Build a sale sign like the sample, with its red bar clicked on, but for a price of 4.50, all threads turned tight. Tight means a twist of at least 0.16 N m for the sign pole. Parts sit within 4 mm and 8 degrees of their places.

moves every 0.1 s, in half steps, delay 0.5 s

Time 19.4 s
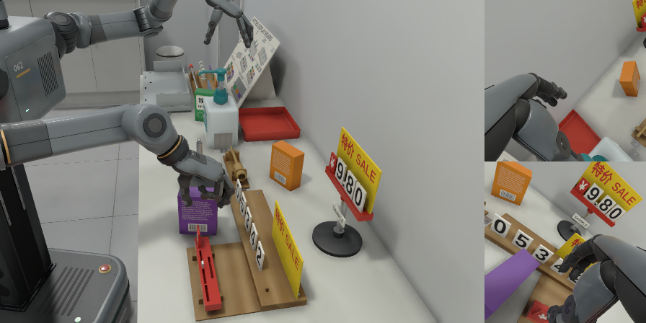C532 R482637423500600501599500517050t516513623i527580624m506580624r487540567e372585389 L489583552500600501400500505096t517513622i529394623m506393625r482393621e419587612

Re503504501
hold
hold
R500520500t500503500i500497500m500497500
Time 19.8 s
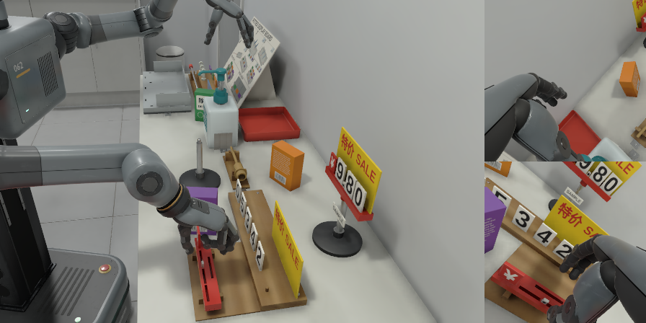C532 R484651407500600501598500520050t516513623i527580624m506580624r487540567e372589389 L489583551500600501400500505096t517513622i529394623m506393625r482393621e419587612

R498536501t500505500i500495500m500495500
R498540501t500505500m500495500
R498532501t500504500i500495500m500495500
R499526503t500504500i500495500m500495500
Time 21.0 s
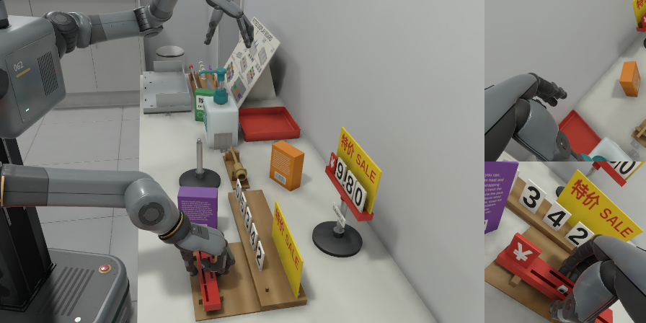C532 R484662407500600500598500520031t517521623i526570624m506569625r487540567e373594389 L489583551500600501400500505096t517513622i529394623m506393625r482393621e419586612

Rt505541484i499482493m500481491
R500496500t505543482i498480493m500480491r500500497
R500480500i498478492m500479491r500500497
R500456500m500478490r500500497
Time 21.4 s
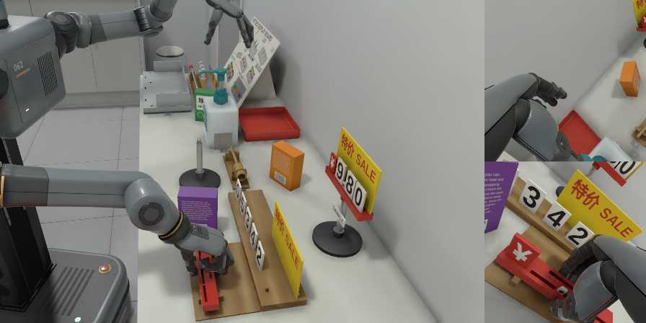C532 R483662407500600500598500520029t516521623i525567625m506568625r487540567e373594389 L489583551500600501400500505096t517513622i529394623m506393625r482393621e419586612

R498424505500502500500r500500497
R498398513500504500500t506542481r500500497
R497380527500508500500
R494378547501510502500t507542481r500501497e498454501
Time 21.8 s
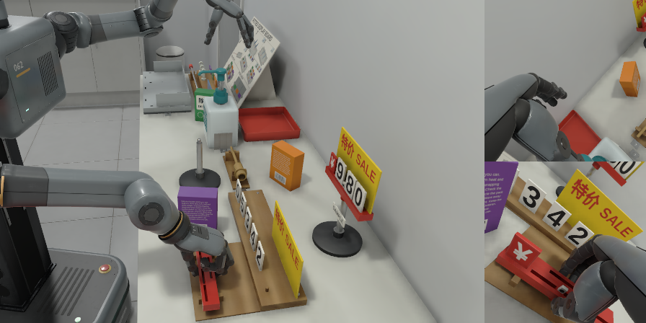C532 R484661407500600500598500520025t516525623i525567624m506567624r487540563e373593389 L489583551500600501400500505096t517513622i529394623m506393625r482393621e419586612

R492388571501512502500
R489404591498512501500
R488426605498512501500r500501499
R487444620500512500500
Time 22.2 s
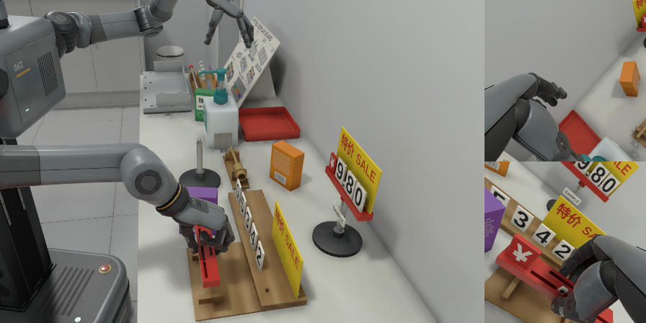C532 R483640410501600500599499516025t516524623i525566624m506566624r487540559e371586388 L489583551500600501400500505096t517513622i529394623m506393625r482393621e419586612

R486462627500514500500
R485478632500514500500
R484492635501512502500e572508538
R484502635501512502500e576510545
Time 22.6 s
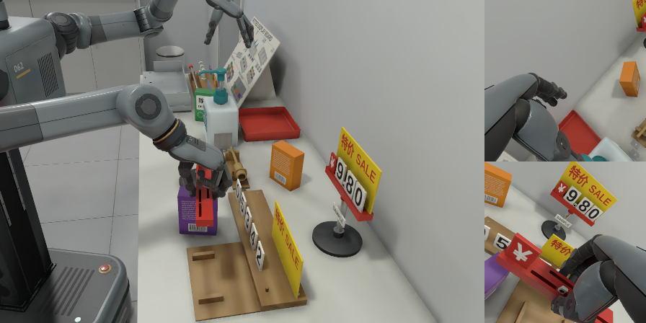C532 R481619428500600499600500507025t516525623i525566624m506566624r487541557e374580390 L489583551500600501400500505096t517513622i529394623m506393625r482393621e419587612

R485512632502512499500e577512555
R484522631502512499500
R486530630500510500500
R486536618500508500500
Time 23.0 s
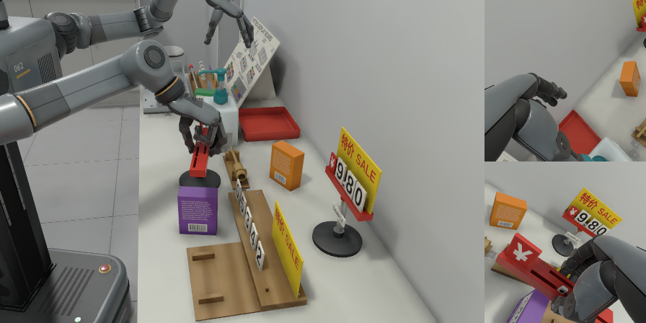C532 R478614457500600499600500497025t516525623i525566624m506566624r487542557e387581396 L489583551500600501400500505096t517513622i529394623m506393625r482393621e419587612

R489542582500506500500
R494542542
R498526513
R500508500
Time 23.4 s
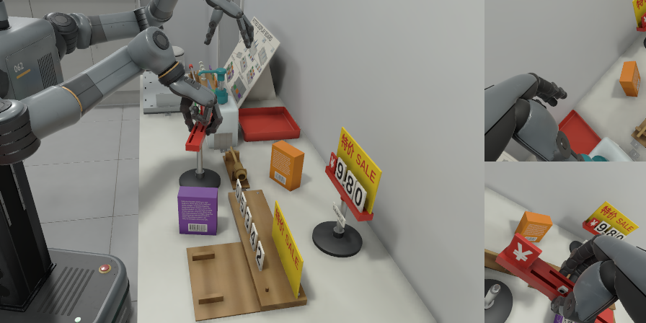C532 R474619489500600499599500487025t516525623i525566624m506566624r487542557e404585410 L489583551500600501400500505096t517513622i529394623m506393625r482393621e419587612

R499500498
hold
hold
hold
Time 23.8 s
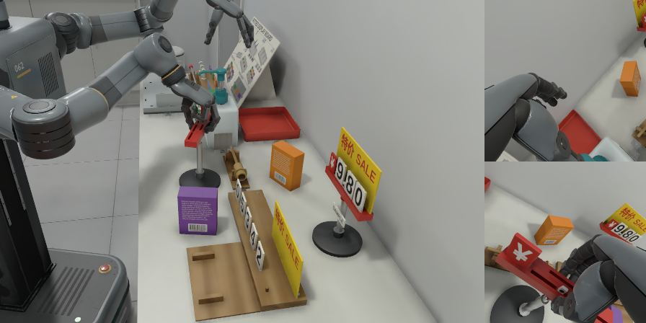C532 R473626497500600499599500485025t516525623i525566624m506566624r487542557e411589418 L489583551500600501400500505096t517513622i529394623m506393625r482393621e419587612

R498500501 L498498501
R496504505502498499500
R496508505 L498500501
R498510501
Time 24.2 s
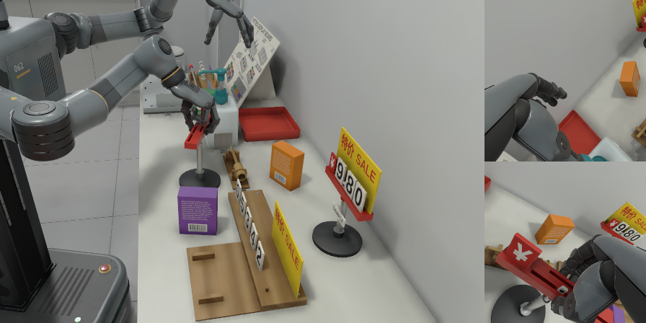C532 R473626497500600499599500485025t516525623i525566624m506566624r487542557e410589418 L489583551500600501400500505096t517513622i529394623m506393625r482393621e419587612

R501510497
R501510497e499496498
R500510500
R498510501 L499500498
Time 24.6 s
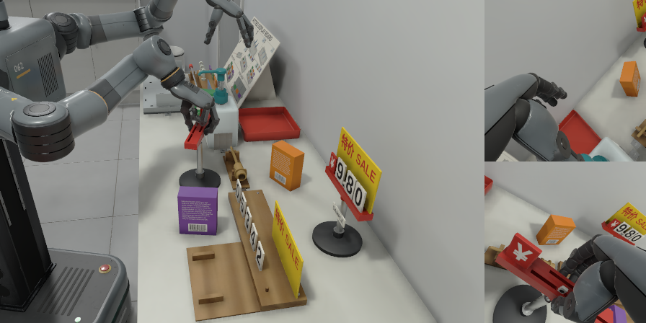C532 R472627498500600500599500486025t516525623i525566624m506566624r487542557e410590418 L489583552500600501400500505096t517513622i529394623m506393625r482393621e419587612

R499510498
R500506500
L500498500
hold
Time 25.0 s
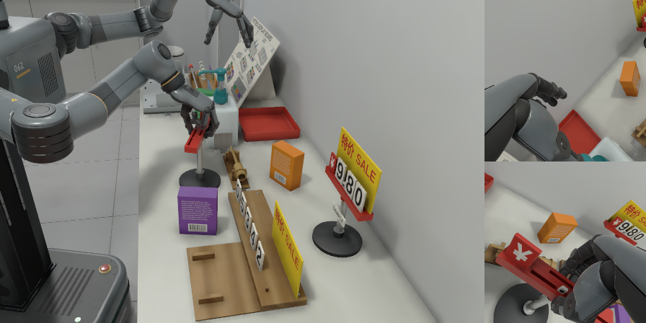C532 R472629498500600500599500486025t516525623i525566624m506566624r487542557e410590417 L489583552500600501400500505096t517513622i529394623m506393625r482393621e419587612

hold
R500514500 L500500500
R500528500
R499536498
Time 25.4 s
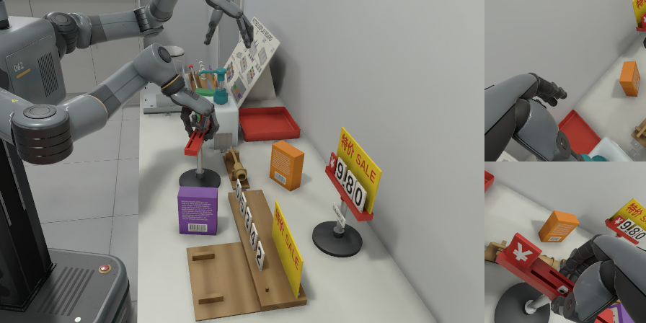C532 R472631498500600500599500486025t516525623i525566624m506566624r487542557e410591417 L489583551500600501400500505096t517513622i529394623m506393625r482393621e419587612

R500542500
hold
R500540500500500504500 L508504502
hold
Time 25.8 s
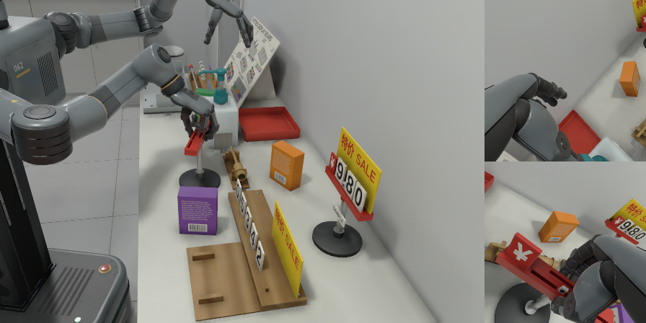C532 R472631498502600500599498486025t516525623i525566624m506566624r487542557e410591417 L489583551500600501400500505096t517513622i529394623m506393625r482393621e419587612

hold
hold
R501522502
R501504502
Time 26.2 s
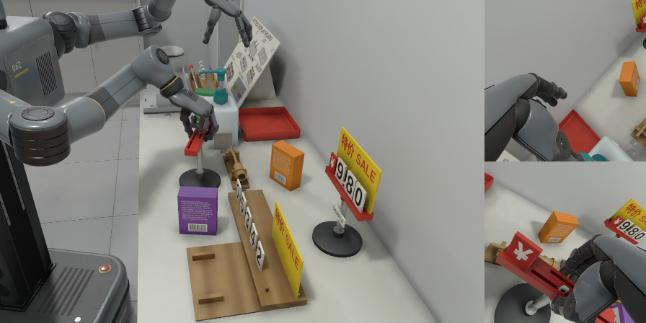C532 R472631498503600501599498486025t516525623i525566624m506566624r487542557e410592417 L488583551500600501400500505096t517513622i529394623m506393625r482393621e419587612

R501498502
R500494500
hold
hold
L499500498
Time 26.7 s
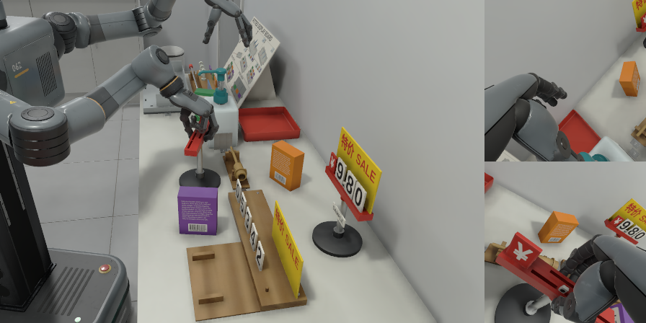C532 R472631498501600500599499486025t516525623i525566624m506566624r487542557e410592417 L489583552500600501400500505096t517513622i529394623m506393625r482393621e419587612

hold
hold
hold
R500498500t503523493i499489497m500489496
R500500500t501500500i500499500m500499500
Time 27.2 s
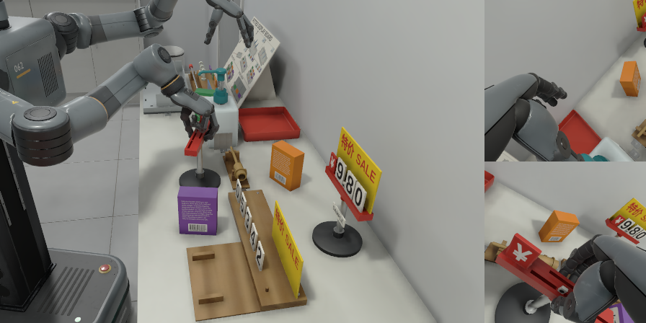C532 R472631498500600500599500486025t516524623i525566624m506566624r487542557e410592417 L489583552500600501400500505096t517513622i529394623m506393625r482393621e419587612

Rt500499500i500501500m500501500
R500498500t500499500i500502500m500502500
R500496500t500499500i500502500m500502500
R498492501t500499500i500503500m500502500
R497480499t500494500i501507500m500507500r500499504
R499470498t501495500r500498506
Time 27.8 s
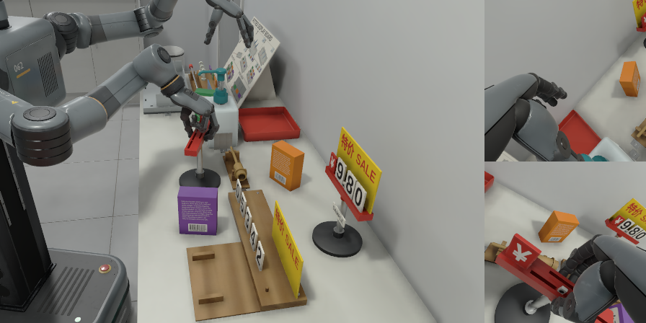C532 R472631498501600500599499486029t516522623i525567625m506567625r487542557e410592417 L489583551500600501400500505096t517513622i529394623m506393625r482393621e419587612

R500464500t501497500r500499507e504476503
R500466500t501500500r500499506
R500480500t500501500r500500504
Rt500501500
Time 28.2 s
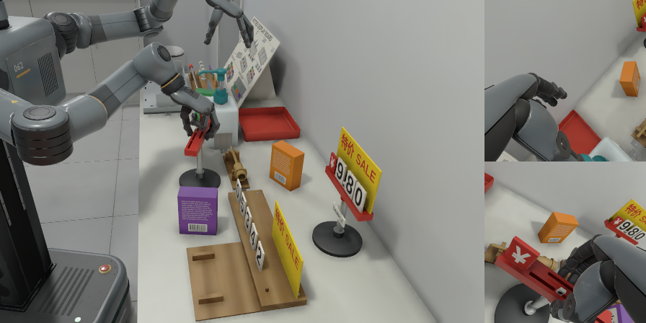C532 R472628498501600500599499486035t516520623i526571625m506571625r487542557e410591417 L489583551500600501400500505096t517513622i529394623m506393625r482393621e419587612

Rr500500501
hold
R503498496500496500500t500503500i500497500m500497500
R528492480500482496500t500508500i499492500m500491500
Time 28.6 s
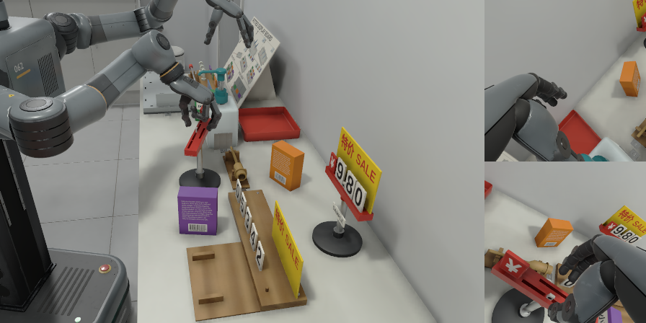C532 R472622498501600500599499486042t517517623i526576625m506576625r487540565e410587417 L489583552500600501400500505096t517513622i529394623m506393625r482393621e419587612

R554488461501466490500t500512500i499488500m500488500
R566498449502456487500t500511500i499488500m500488500
R562514451499458487500t500510500i499494500m500495500
R536530466500474491500t500502500i499494500m500495500
R505538481499490498500t500503500i500497500
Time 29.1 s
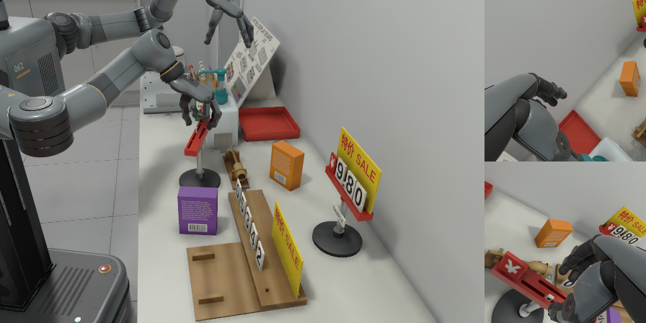C532 R473622497501600500599499490039t517519623i526574625m506574625r487540566e409587416 L489583552500600501400500505096t517513622i529394623m506393625r482393621e419587612

R485536481500498504500t500502499i500497499m500498499e484506484
R467526475499500507500t501513496i499493497m500493497r500500498e478496478
R420514467496502518500t500501500i500499500m500499500r500500501e461484462
R374506472494502526500t501507498i500496499m500496499r500500499e450474455
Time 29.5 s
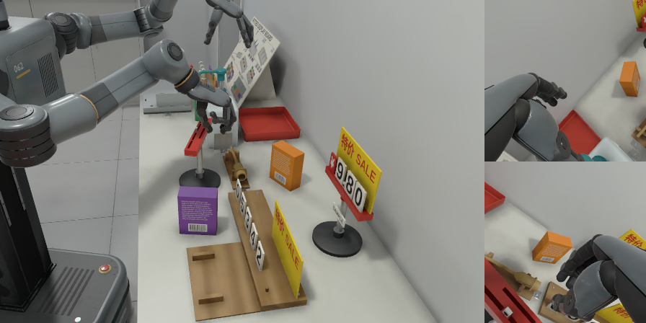C532 R487623487509600502598491518014t517531624i525562625m506562625r487540566e403589409 L489583551500600501400500505096t517513622i529394623m506393625r482393621e419587612

R362500524494500526500t501511496i500494498m500494497r500500498
R380500585496500521500t500497502i500503501m500502501r500500501
R436498632t499493503
R498500652501498497500e598510606 L503504505
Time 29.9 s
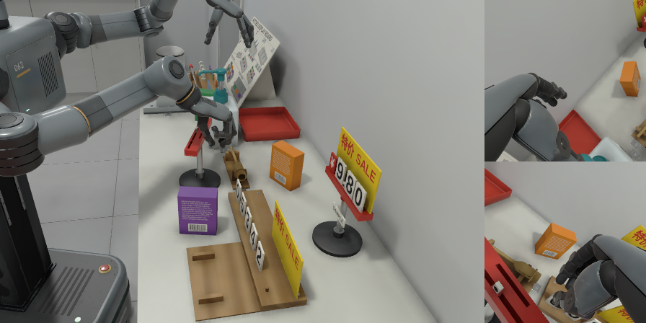C532 R481630483504600501598496520002t517538622i524556623m506557623r487540565e397589403 L489583552500600501400500505096t517513622i529394623m506393625r482393621e419587612

R564500634503498485500
R612498593506500474500
R637498524507500471500
R640500456508500473500m500501500e498508497 L500498496
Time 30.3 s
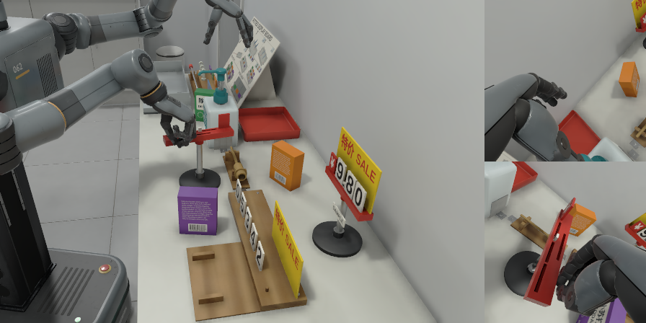C532 R454630496489599498597512519002t517538623i524557624m506557624r487540566e401588407 L489583551500600501400500505096t517513622i529394623m506393625r482393621e420587612

R607502396505500481500e468504447
R558502358m500501500e447498417
R489500350500500504500e425482400
R427496369496500518500
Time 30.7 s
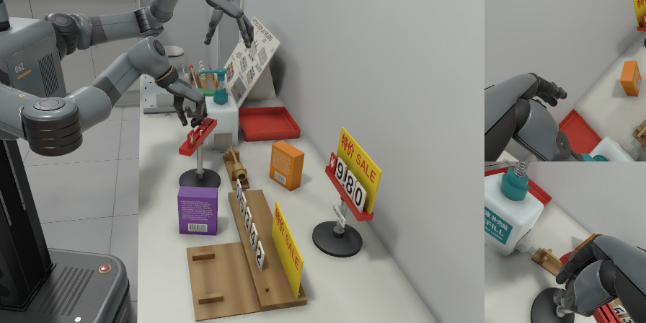C532 R471630517501600500598499520008t517535624i525559625m506558624r487540567e415590425 L489583552500600501400500505096t517513622i529394623m506393625r482393621e419587612

R377498424494500526500
R355500487493500529500
R368500558494500526500e502482499 L498500505
R401500613496500518500e553496546
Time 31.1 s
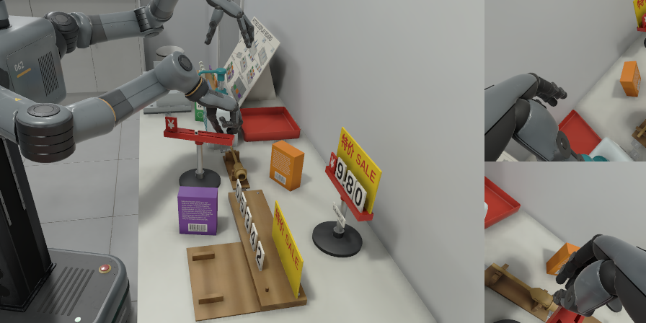C532 R490630494511599502597489520008t517535624i525559625m506559624r487540567e404589410 L490583551500600501400500505096t517513622i529394623m506393625r482393621e419587612

R461500643497500504500e591508584
R525502647501500493500i500499500e597516611
R588498616505500481500e576512602
R627500567507500471500e542514571
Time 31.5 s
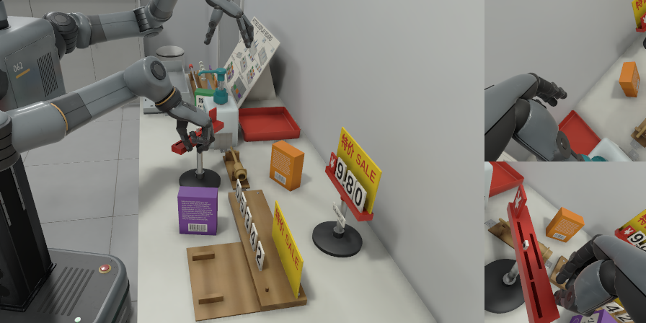C532 R463630481493600499598507520008t517535624i525559625m506559625r487540567e394584400 L489583551500600501400500505096t517513622i529394623m506393625r482393621e419586612

R641500494507500471500e513514523 L500500496
R632500428507500475500e487514477
R587502373e460506433
R531500347501500497500e437490407
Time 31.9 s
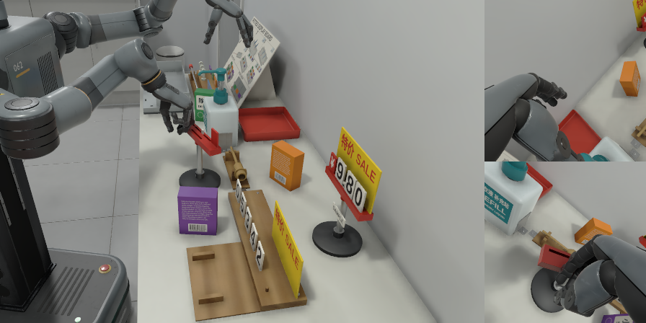C532 R459630511493600499598507520008t517535624i525559625m506559624r487540567e412586421 L489583552500600501400500505096t517513622i529394623m506393625r482393621e419587612

R460498355497500511500
R402496387496500521500 L497496499
R365500452494500526500
R356502517493500529500e468470476
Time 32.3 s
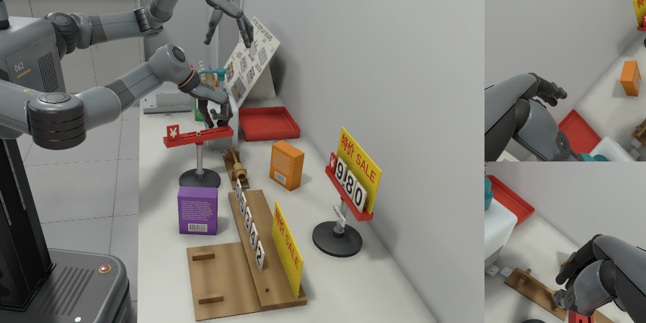C532 R488630507510599502597489520008t517535624i525559625m506559624r487540567e411588419 L489583552500600501400500505096t517513622i529394623m506393625r482393621e419586612

R383502582495500524500 L500502504
R425500629 L501502506
R489500648499500498500
R550500639502500487500i500501500e591516609
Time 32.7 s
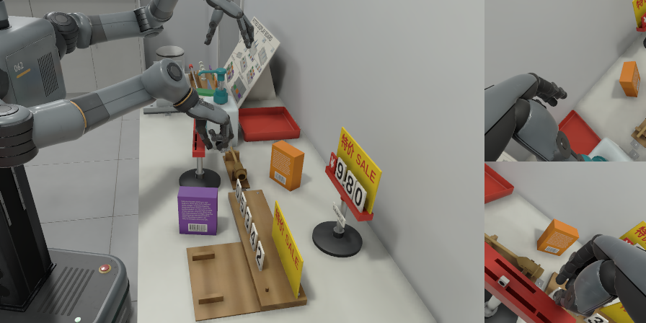C532 R475630480501600501598499520008t517535624i525559625m506559624r487540567e394583400 L489583551500600501400500505096t517513622i529394623m506393625r482393621e419587612

R606500594505500476500e561512588 Le500496500
R639500539507500471500e532514553 L501500497e502500499
R638500464508500473500e500516500 Le502500499
R618500404506500478500e478512457
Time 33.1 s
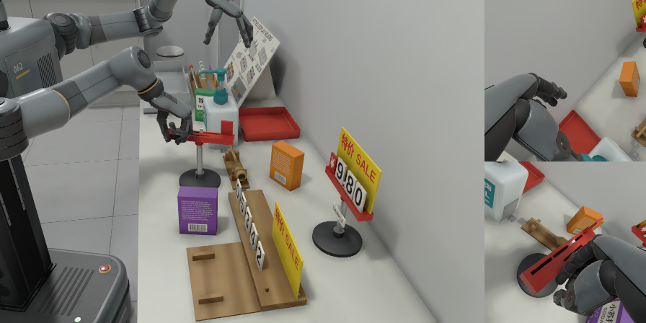C532 R454630499489599498597511520008t517535624i525559625m506559624r487540567e406583412 L489583552500600501400500505096t517513622i529394623m506393625r482393621e419587612

R564500361504500491500e451496420
R510500350501500502500
R491496402499500503500
hold
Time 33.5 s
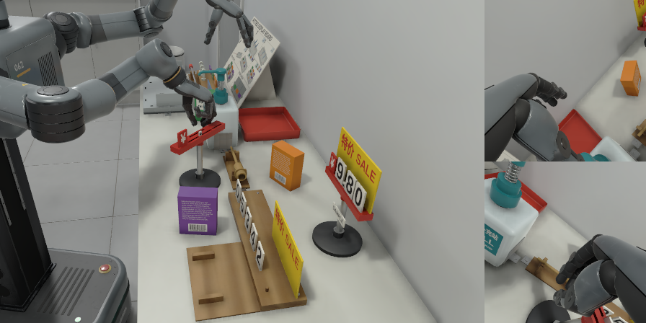C532 R478631516505600501598495520008t517535624i525560625m506559624r487540567e414585424 L489583552500600501400500505096t517513622i529394623m506393625r482393621e419587612

hold
hold
hold
hold
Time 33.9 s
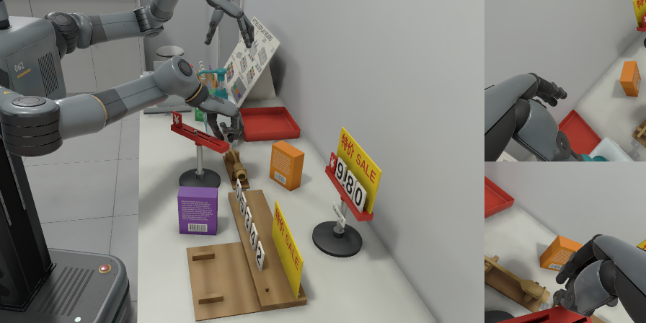C532 R488631487510599503598490520008t517535624i525560625m506559624r487540567e403584409 L489583551500600501400500505096t517513622i529394623m506393625r482393621e419587612

R498498497
R499498498
R499500498 L500500500
hold
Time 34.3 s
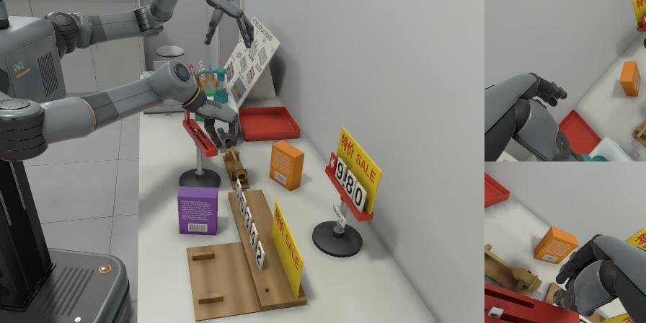C532 R489631487509600502598490520008t517535624i525560625m506559624r487540567e403584409 L490583552500600501400500505096t517513622i529394623m506393625r482393621e419587612

hold
hold
R443498468498500513500
R385498445494500526500
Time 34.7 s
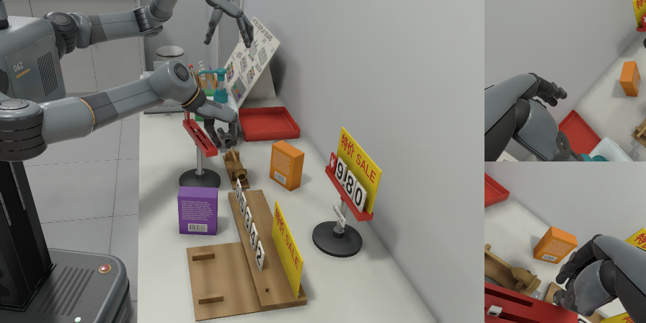C532 R488631487510600502598490520008t517535624i525560625m506559624r487540567e403584408 L489583552500600501400500505096t517513622i529394623m506393625r482393621e419587612

R356498480493500529500e450468459
R357502539494500526500e485472490
R396504602496500518500
R451504642 L504504507
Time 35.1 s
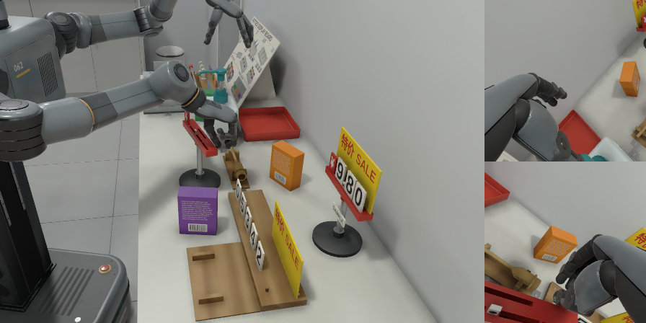C532 R487631486508600502598491520008t517535624i525560625m506559624r487540567e400583405 L489583551500600501400500505096t517513622i529394623m506393625r482393621e419587612

R520500650501498493500i500499500
R578500626503500480500e581514604
R620500570506500474500e549514576
R643500509507500471500e520518532
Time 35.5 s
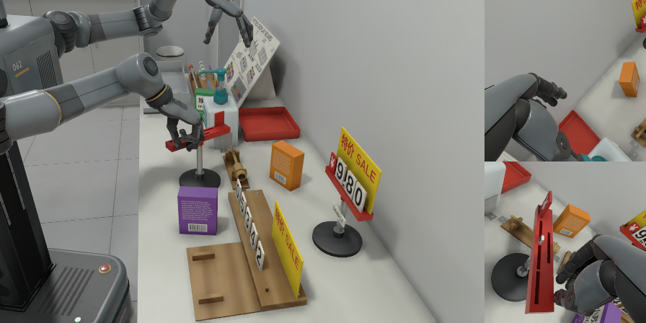C532 R457631486490600499598510520008t517535624i525560625m506559624r487540567e397578403 L489583551500600501400500505096t517513622i529394623m506393625r482393621e420587612

R631502436507500475500e489516476 L500500496
R600502389505500481500e468512442
R552500397e464504440
R509498435501500497500
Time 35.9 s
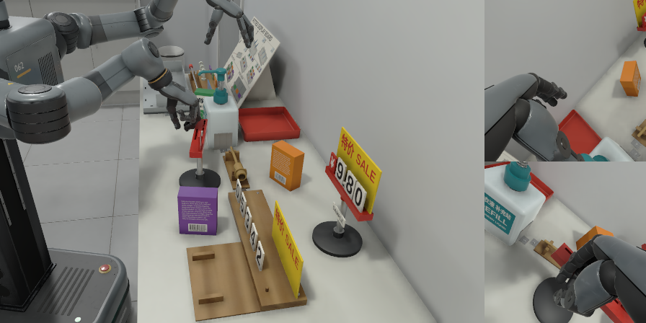C532 R465631515498600499598503520008t517535624i525559625m506559624r487540567e414582424 L489583552500600501400500505096t517513622i529394623m506393625r482393621e419586612

R495500471
hold
hold
R500500500 L500500500
